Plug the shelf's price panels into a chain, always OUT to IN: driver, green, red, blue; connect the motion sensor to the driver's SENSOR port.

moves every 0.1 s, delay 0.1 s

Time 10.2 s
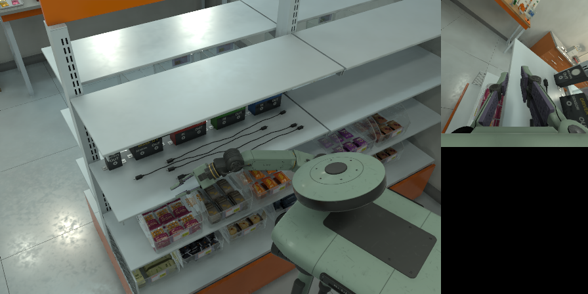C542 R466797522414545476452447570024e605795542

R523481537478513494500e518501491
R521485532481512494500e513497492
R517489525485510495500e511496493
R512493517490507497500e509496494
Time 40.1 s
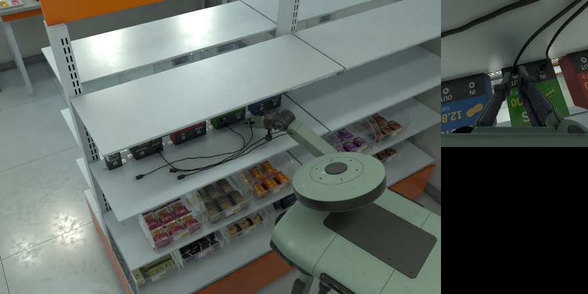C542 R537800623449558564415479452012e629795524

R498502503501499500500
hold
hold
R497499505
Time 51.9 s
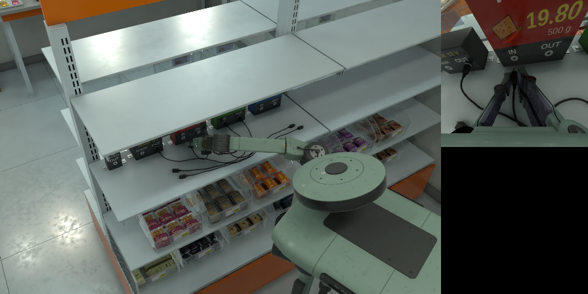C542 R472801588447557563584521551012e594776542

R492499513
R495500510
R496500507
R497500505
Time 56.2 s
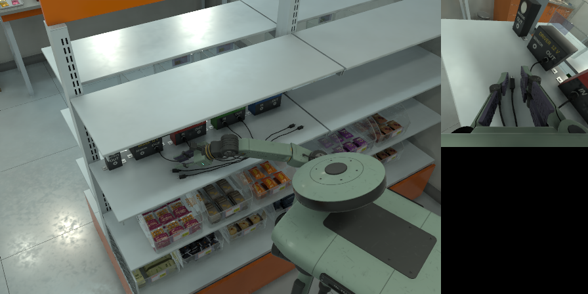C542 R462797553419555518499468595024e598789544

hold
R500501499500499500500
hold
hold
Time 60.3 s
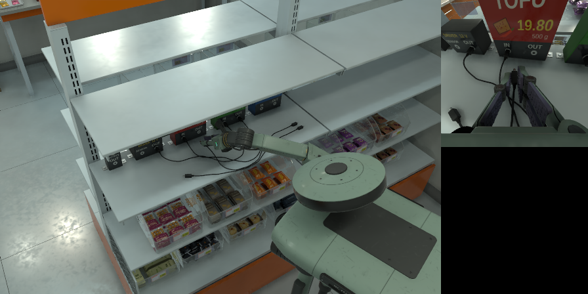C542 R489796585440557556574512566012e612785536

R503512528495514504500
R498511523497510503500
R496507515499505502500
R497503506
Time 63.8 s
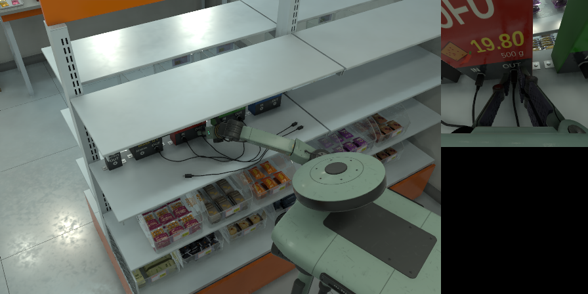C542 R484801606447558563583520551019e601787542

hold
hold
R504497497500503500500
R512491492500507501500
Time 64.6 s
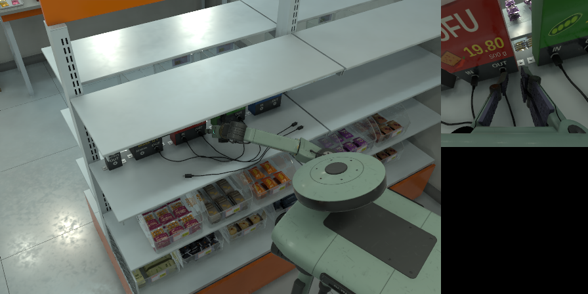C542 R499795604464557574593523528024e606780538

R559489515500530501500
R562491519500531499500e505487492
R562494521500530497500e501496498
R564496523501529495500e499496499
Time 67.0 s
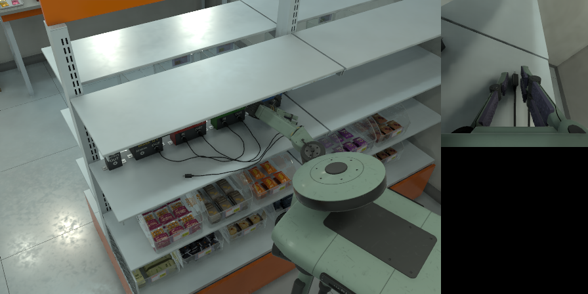C542 R587805636576555534558466426024e593776542

R502507498
R501505499
hold
R500502500
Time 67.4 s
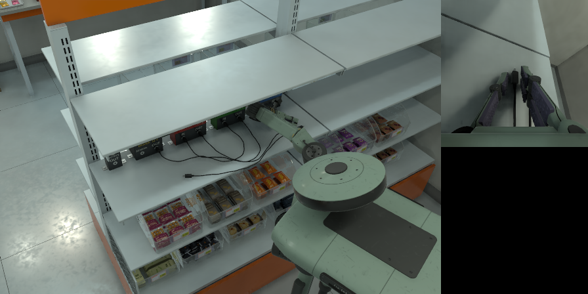C542 R588808635576555534558466426024e595777542

hold
hold
R500502500499500500476
hold
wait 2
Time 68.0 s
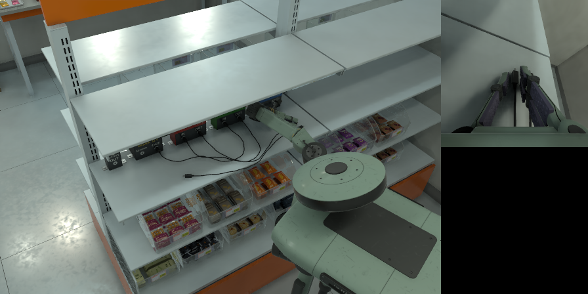C542 R588808635576555534558466426018e595777542

hold
hold
hold
hold
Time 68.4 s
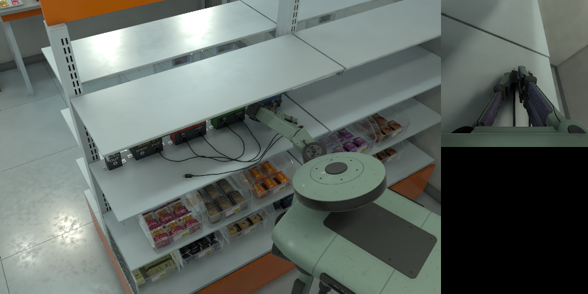C542 R588808635577555534558465426013e595777542

R500500501
R499495502
R498489501501498501500
R498482499503494501500
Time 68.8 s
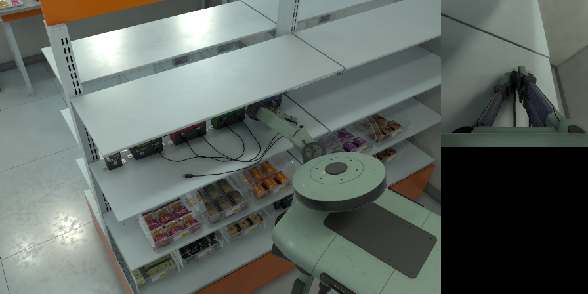C542 R588807635576555534558465426012e594777542

R498479497504489502500
R495480496505484504500
R493484496505481505500e537496478
R491486495506478506500e542508478
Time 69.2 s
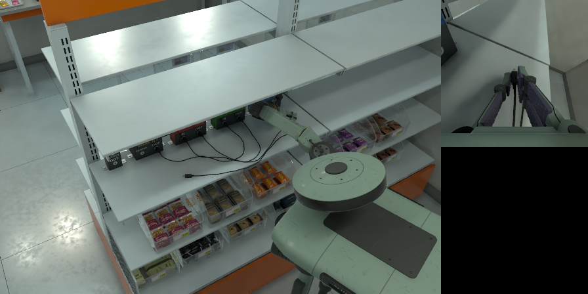C542 R586799635568555548569471434012e602772536

R491490496506476507500e544514477
R490492497505475508500
R490495498504476509500
R489498498503475509500
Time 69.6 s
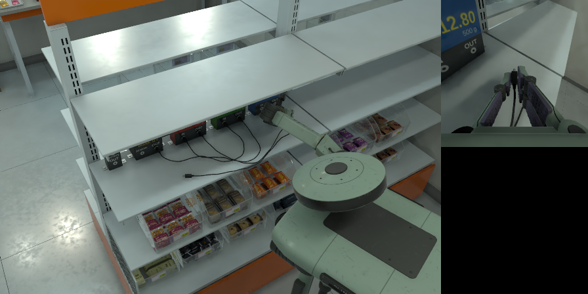C542 R582794633543556571589483459012e619775527

R489500499502475509500
R489501501501475510500
R488502503500476510500
R488503504500476510500
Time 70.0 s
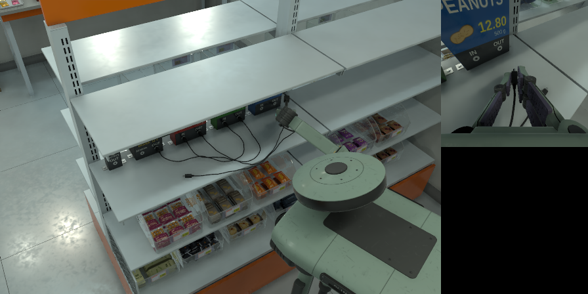C542 R577794632508557582600496492012e632784519

R486505506499475510500
R486507509498475510500
R484509513497477508500
R484512515496479507500
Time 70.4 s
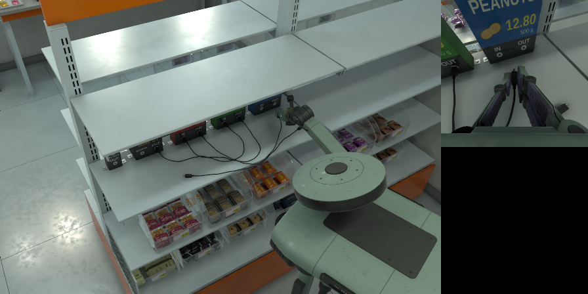C542 R572795634472557577596511527012e635796518

R485512517496483506500
R487511517497489504500
R491508513499494502500
R495505506
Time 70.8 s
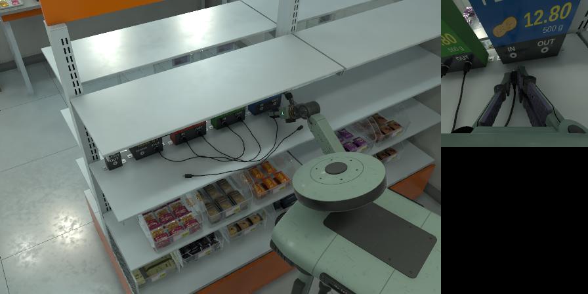C542 R565800641449558564585521549012e628803526

hold
R500499500500500499500
hold
R500500500
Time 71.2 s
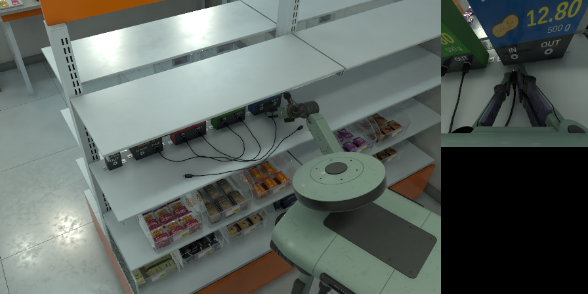C542 R564801643448557563584521551012e627804528

hold
R500500502
R497500507
R493500512
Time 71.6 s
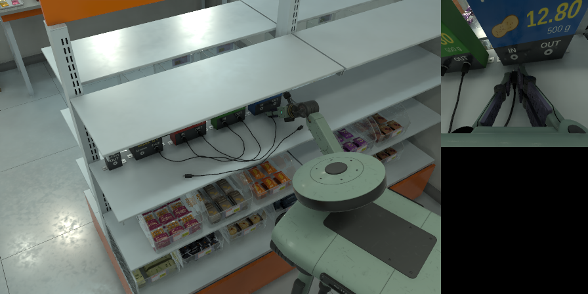C542 R564801643448558563584521551012e627804528

R492500515
R493500514
R495500510
R496499506
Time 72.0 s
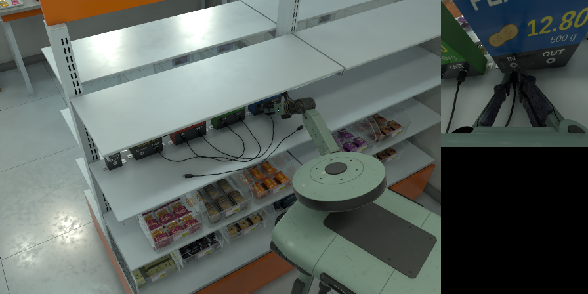C542 R561801649447558562583521551012e621802532

R497499504
R497500504
R498501505
R497502506
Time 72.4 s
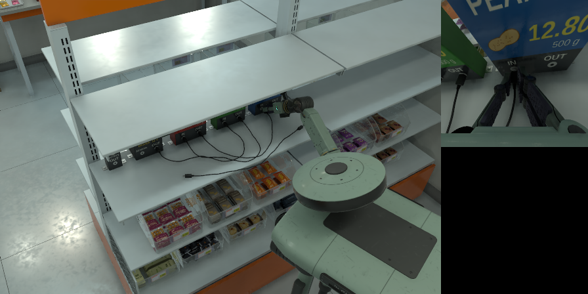C542 R560801651448558562583521551012e619802534

R497502507
R496503508
R496503509
R495503509
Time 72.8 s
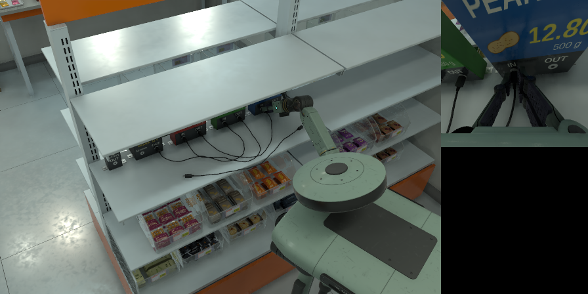C542 R559801652447558562583521551012e618801535

hold
R498503505
R499503503
R500503501
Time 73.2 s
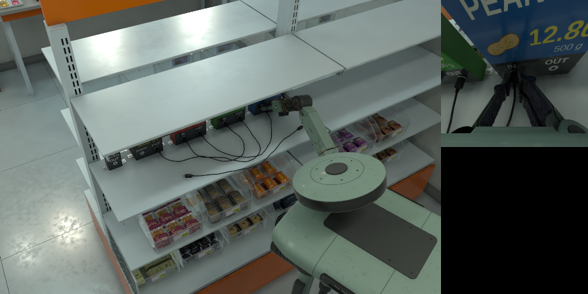C542 R559801652447558562583521551012e617801536

R501502500
R502501499
hold
hold
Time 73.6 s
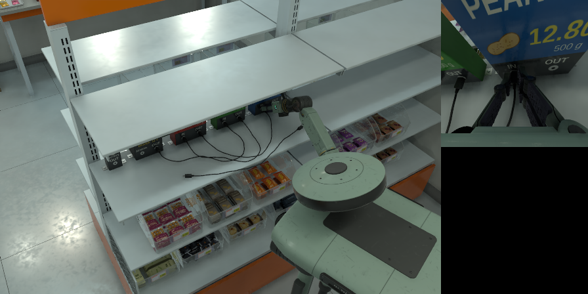C542 R559801652447557563583521551012e618801535

R501501499500500500512
hold
hold
hold
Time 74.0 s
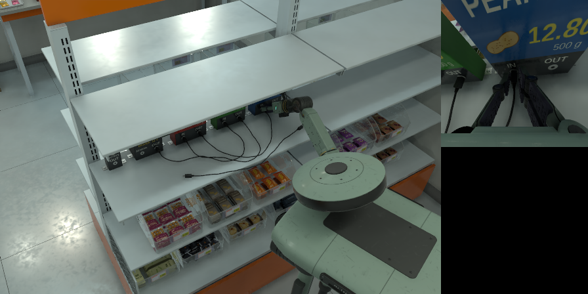C542 R559801652447557563583521551019e618802535

R500499500
hold
R500498497500499500500
R501494488500497499500
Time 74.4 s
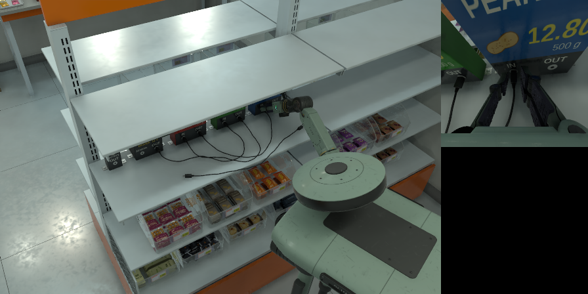C542 R559801652447557563583521551024e618802535

R500489476501495498500
R493486464503492497500
R484487456504489496500
R474489451504487496500
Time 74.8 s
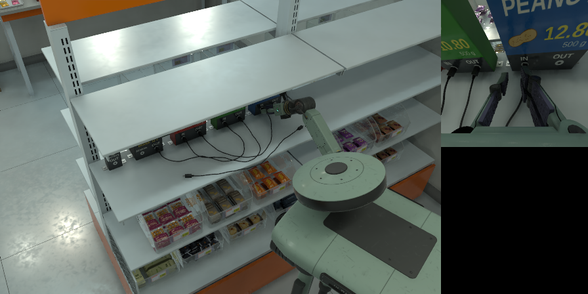C542 R557796640444557560579516559024e624801531

R467490448505486496500
R462492446505485495500
R461494448505485495500
R458495448505485496500
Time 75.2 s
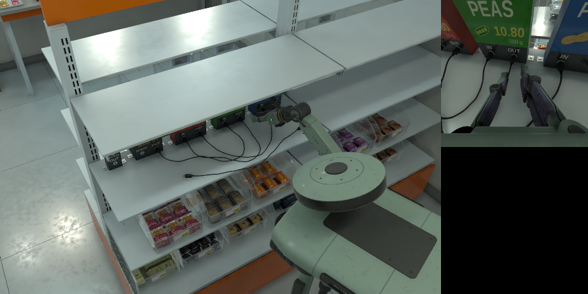C542 R544792619437557553567506574024e630802525

R458496450505485497500
R456497450506485497500
R456498451506485496500
R456499452506485496500
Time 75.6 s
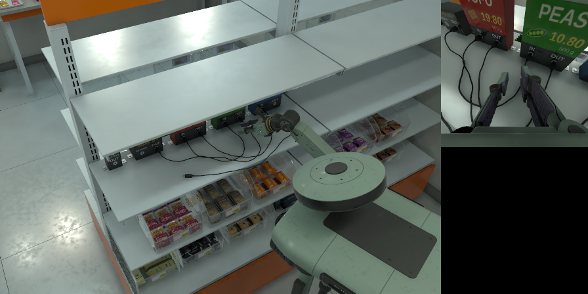C542 R527791598430556545551495586024e631803523

R454500451506484497500
R454501451506484498500
R454502453506485498500
R454503454506485497500
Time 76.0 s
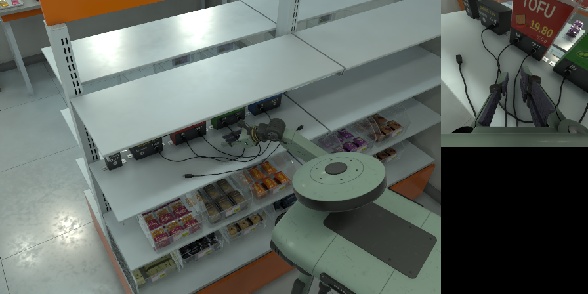C542 R508791577424556534531485594024e628802527

R454505454507485498500
R454506454507485498500
R456508456507485498500
R461510462507486499500
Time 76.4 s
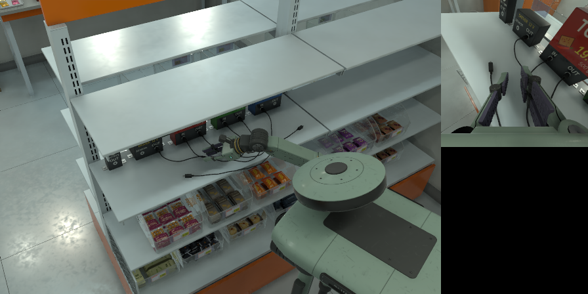C542 R489793558421556523510475596024e620799533

R466513468506487500500
R477515478504490500500
R486515486503493500500
R494509494
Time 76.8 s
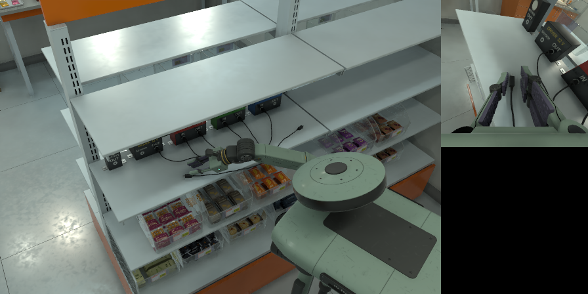C542 R476799546418555514494467594024e611799539

R498503499501499500500
hold
hold
hold
R500505502
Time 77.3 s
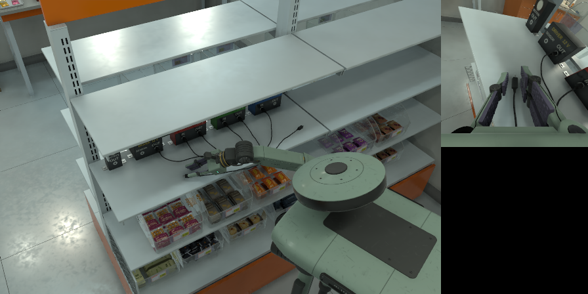C542 R475800545418555513492465594024e610800540

R499510504
R499512505499500500500
R500511504
R500509504
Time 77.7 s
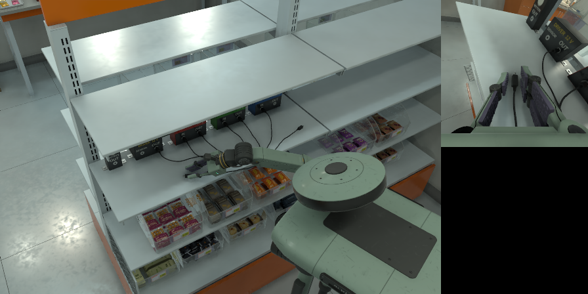C542 R475804546418555513492466594024e610802540

R500508503
R500507503
R500505502
R500503501
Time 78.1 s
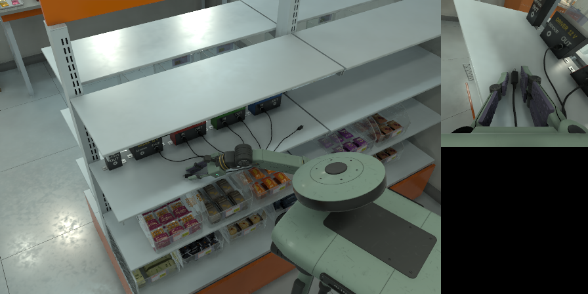C542 R475807548418555513492466594024e610804540

R500501500
hold
hold
R500500500500500500476
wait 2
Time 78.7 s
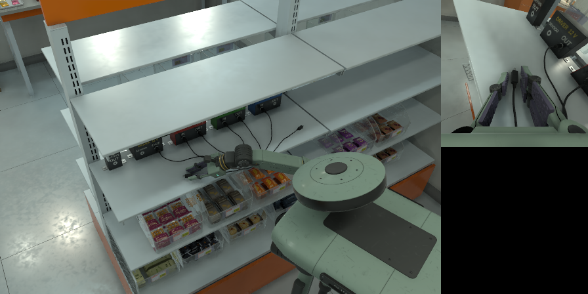C542 R475808548418555513492466594020e611805540

hold
hold
hold
hold
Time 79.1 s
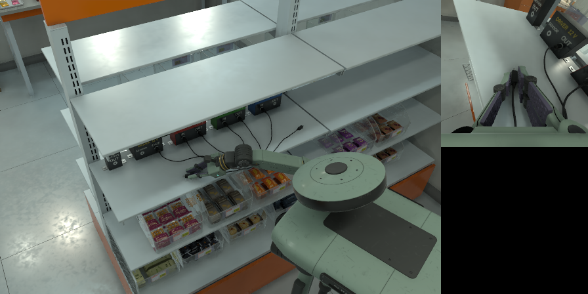C542 R475807548417555513492466594013e611805540

hold
R500499500
R501495498
R499489498499502500500
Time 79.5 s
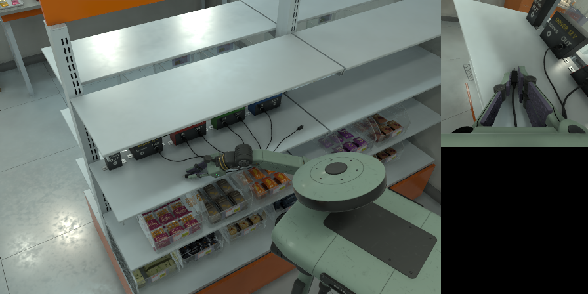C542 R475807547418555513492466594012e611804540

R497482499497504500500
R492479500495508501500
R487479500494513501500
R481482500492517502500
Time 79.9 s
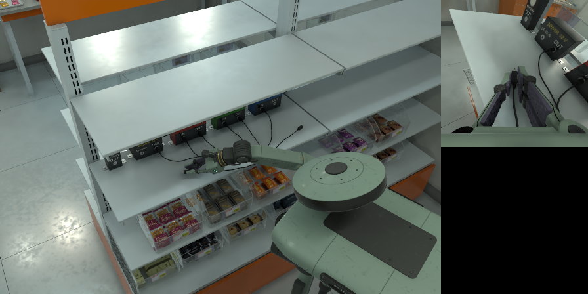C542 R473800547419556517500471596012e608799541

R477485501491520503500
R474490502490521504500
R473493502490521504500
R472496503490521504500
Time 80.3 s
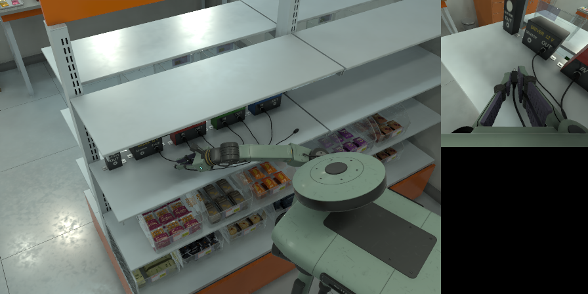C542 R463794548424556532529485595012e598785543

R471498505490522505500
R470501506491522505500
R469503507491522506500e451495507
R469505509492521506500e448506508
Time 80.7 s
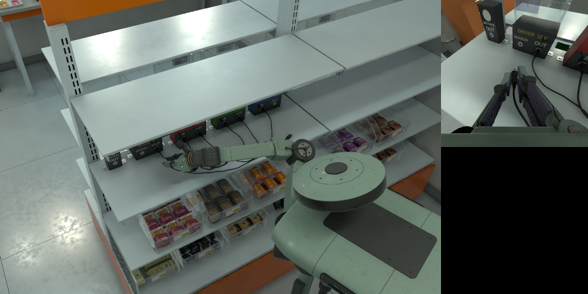C542 R451794550432557547557500582012e580776545

R468508512492521506500
R469511515492520506500
R469512517493518506500
R475512518496514505500
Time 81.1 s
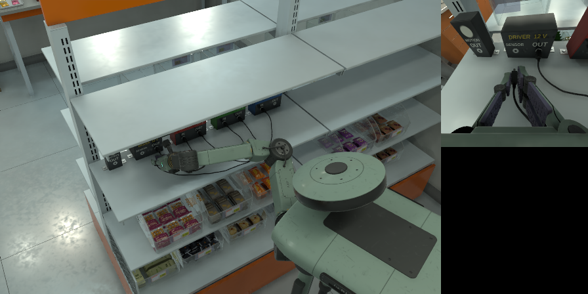C542 R436798556444558559579517559012e555777547

R482511517498509504500
R490509513499505502500
hold
hold
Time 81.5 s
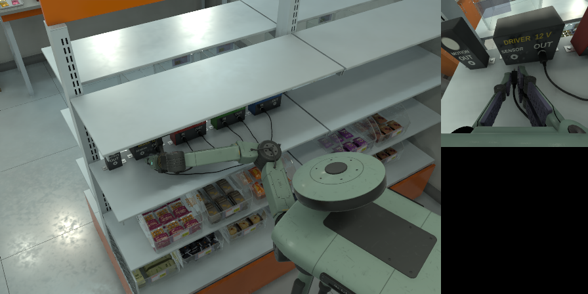C542 R430801561448558563584520551012e549779546

R500500500
hold
R498500503
R495500509499500500500
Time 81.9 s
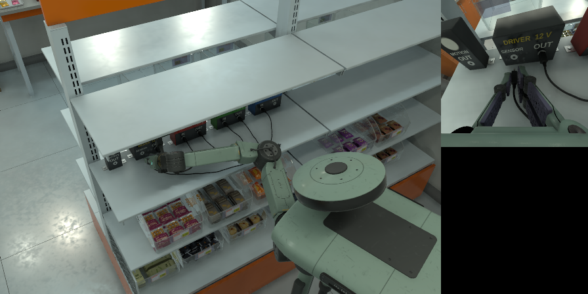C542 R430801561448558563584520551012e549779546

R492500513
R491500514
R493500512
R495500509
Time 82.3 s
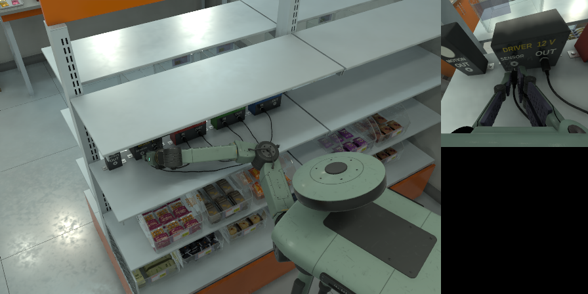C542 R427801566448558562584521551012e547780546

R496500506
R497500504
R497500504
R497501506
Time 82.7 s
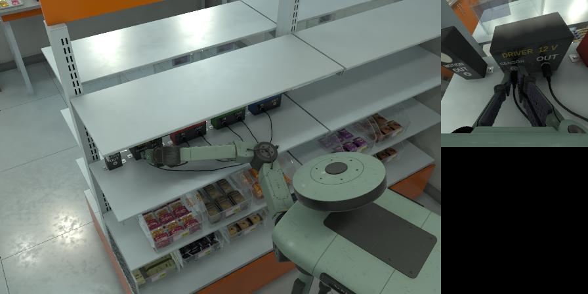C542 R426801569448558562584521551012e546781546

R496502506
R496502507501500501500
R495503509
R495503510
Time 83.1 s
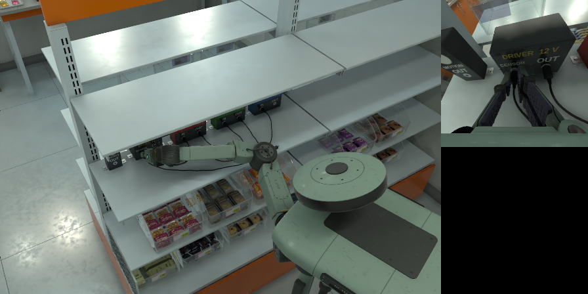C542 R425801569448558562584521551012e545781546

R496503509
hold
R497503506
R498503504
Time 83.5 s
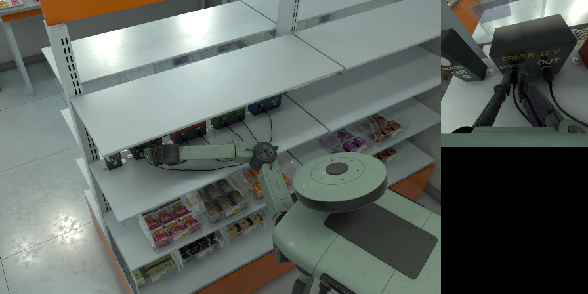C542 R425801570448559562583521551012e545781546

R499502502
R500501501
hold
R500500501500500500500
hold
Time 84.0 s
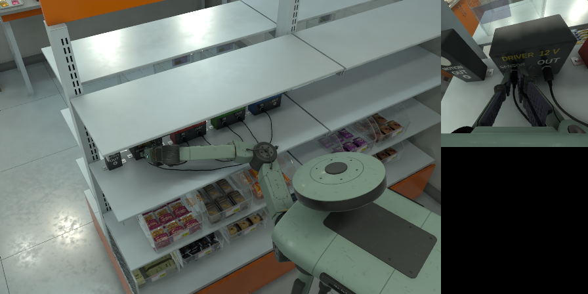C542 R425801570447558562583521551012e545781546

hold
R500500500500500500512
hold
hold
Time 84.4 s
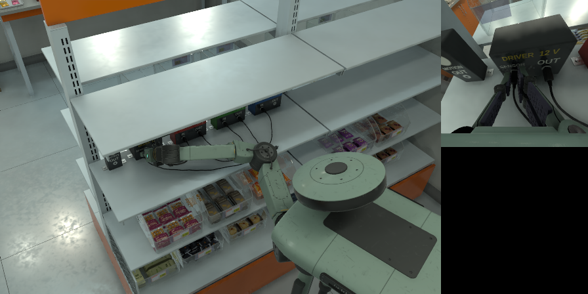C542 R425801570447558562583521551012e545781546

R500500500
hold
hold
R504498496501500499500
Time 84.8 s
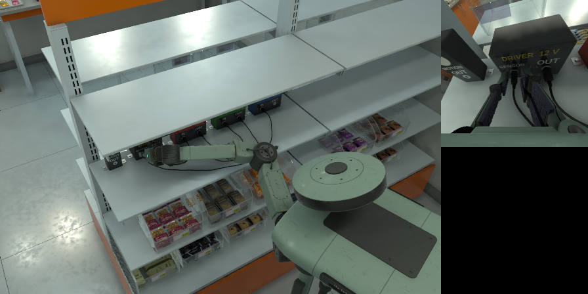C542 R425801570447558562583521551024e545781546

R512493490503499496500
R523488486505498493500
R535487486507498489500
R546487488508497485500e526489500
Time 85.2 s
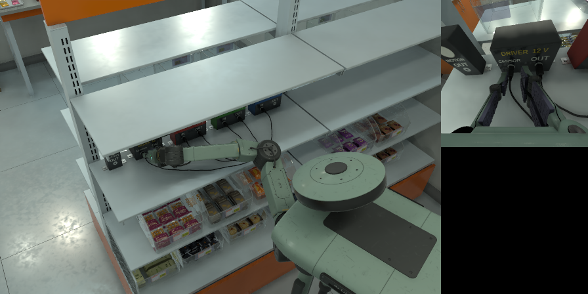C542 R431798566450558564583513554024e548778546

R556488491510495481500e530498502
R560491495510495479500e533501503
R562492498510495478500e537492498
R563493500509494476500
